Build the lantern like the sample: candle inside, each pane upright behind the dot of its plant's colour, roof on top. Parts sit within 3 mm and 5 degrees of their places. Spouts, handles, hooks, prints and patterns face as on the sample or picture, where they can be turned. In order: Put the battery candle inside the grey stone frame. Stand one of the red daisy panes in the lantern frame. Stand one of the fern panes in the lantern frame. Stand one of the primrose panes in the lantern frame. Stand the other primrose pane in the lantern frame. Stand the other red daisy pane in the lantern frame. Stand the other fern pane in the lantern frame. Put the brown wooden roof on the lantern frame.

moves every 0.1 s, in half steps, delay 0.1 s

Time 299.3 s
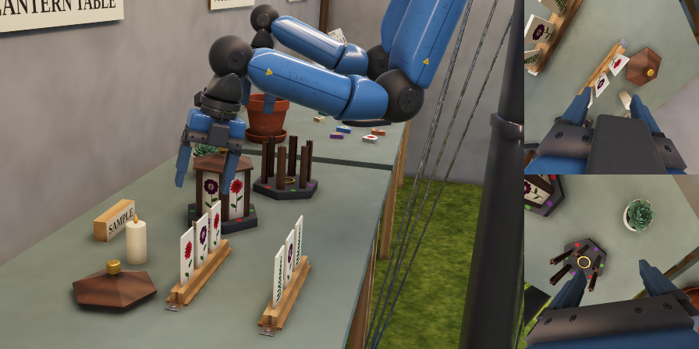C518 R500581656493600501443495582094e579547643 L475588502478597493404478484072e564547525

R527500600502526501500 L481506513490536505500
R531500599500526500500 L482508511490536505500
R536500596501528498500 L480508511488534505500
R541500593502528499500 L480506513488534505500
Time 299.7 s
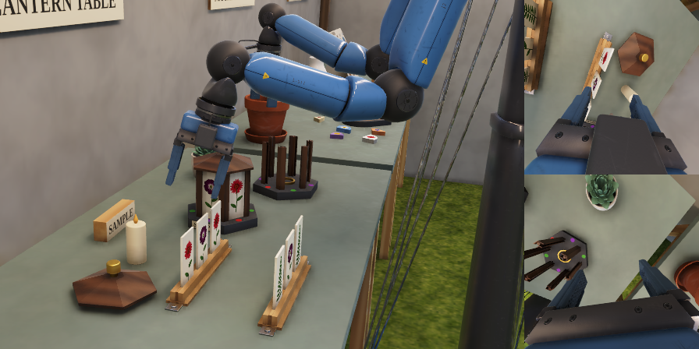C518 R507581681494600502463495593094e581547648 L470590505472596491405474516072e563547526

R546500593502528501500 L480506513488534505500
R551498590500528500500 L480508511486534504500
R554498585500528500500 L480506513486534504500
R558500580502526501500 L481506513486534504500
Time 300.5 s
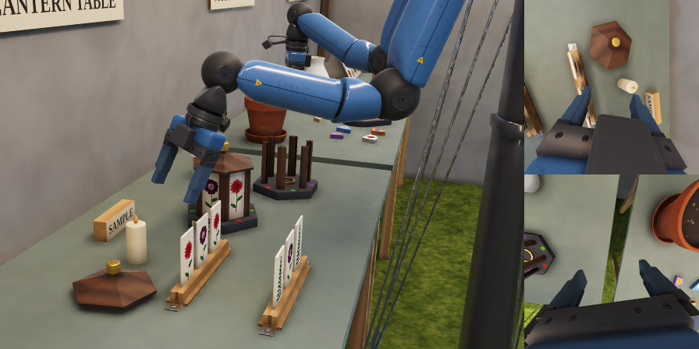C518 R529581713494600504499496600094e586547657 L461593511463592488426478564072e562547528

R531500530501512498500 L480508511485532502500
R522500519502508499500 L480508511484532504500
R514500510502504501500 L480508513482532503500
R507498504500502500500 L481506513482532503500
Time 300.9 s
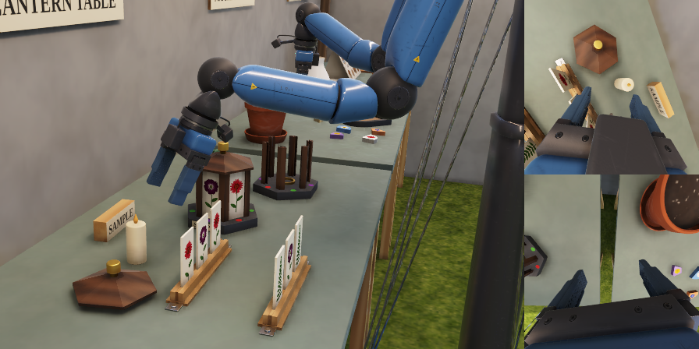C518 R534581718495600505505495600094e588547658 L456595513458590486447488584072e561546529

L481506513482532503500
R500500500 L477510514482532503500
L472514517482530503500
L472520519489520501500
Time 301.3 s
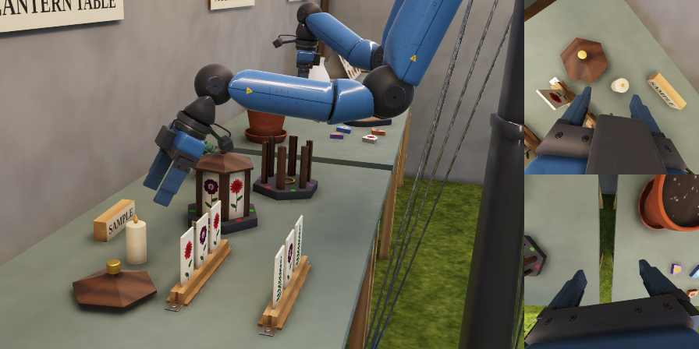C518 R534581718495600505506495600094e588547658 L451598517453587485468499595072e559546530

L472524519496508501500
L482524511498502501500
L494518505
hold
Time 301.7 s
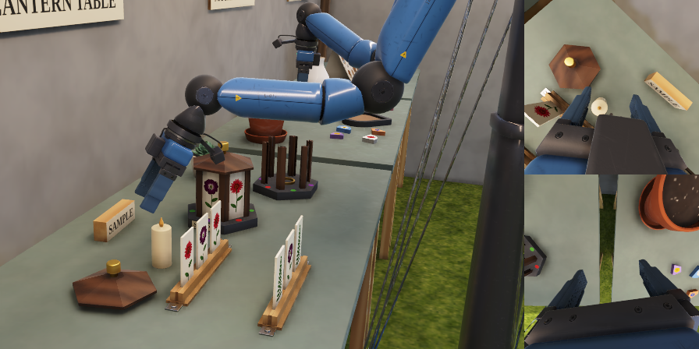C518 R534581718495600505506495600094e588547658 L447602519452586485470500595072e555544530

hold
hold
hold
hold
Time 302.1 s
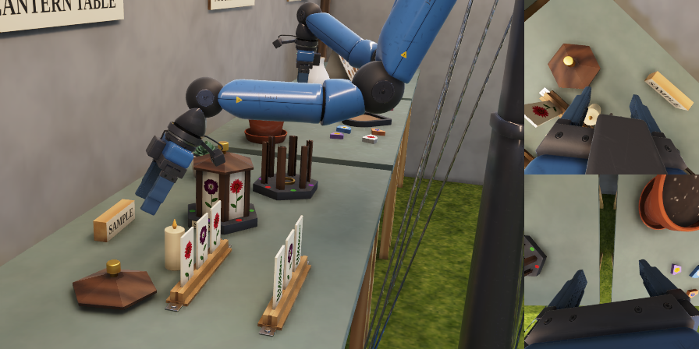C518 R534581718495600505506495600094e588547658 L448602519452586485470500595072e555544530

L507500498501506498500
L514496496501514498500
L519494493501524498500
L521494494501532496500
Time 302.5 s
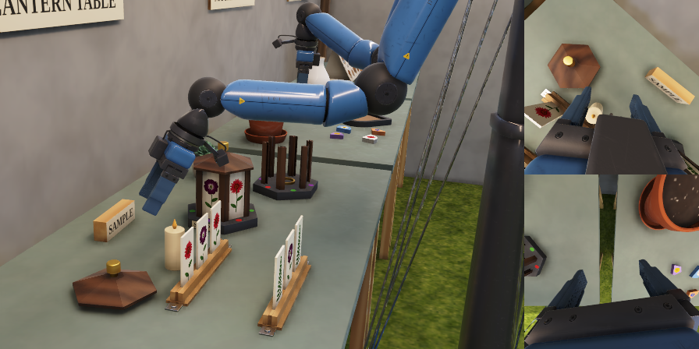C518 R534581718495600505506495600094e588547658 L451601518452587492484500599072e558545529

L523494494501536498500
L521494494501536498500
L521494494500536500500
L520494496501536502500
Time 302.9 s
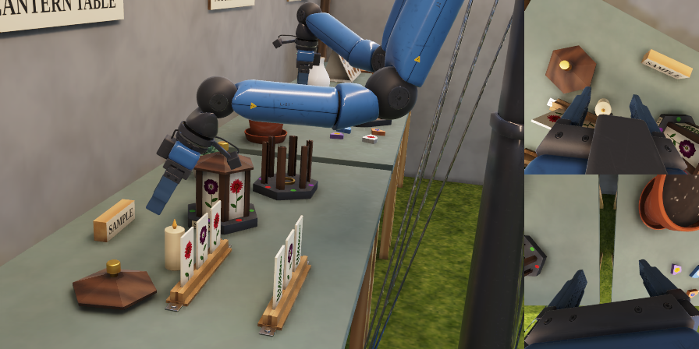C518 R534581718495600505506495600094e588547658 L455600517452588504508500600072e562546527

L522496496501536502500
L523494492501532502500
L528500490499520502500
L531506488500510500500
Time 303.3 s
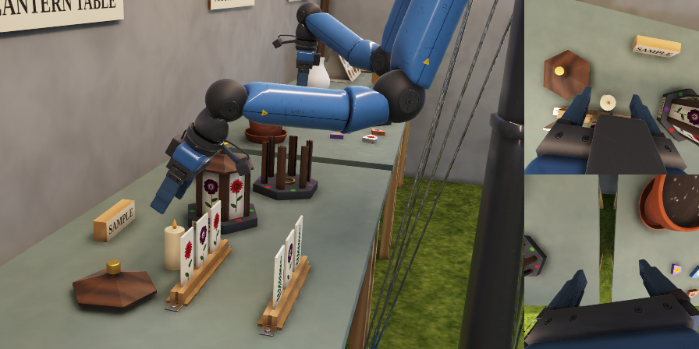C518 R534581718495600505506495600094e588547658 L460600516453587515530500596072e566548526

L521512492
L507514496
hold
L498502499
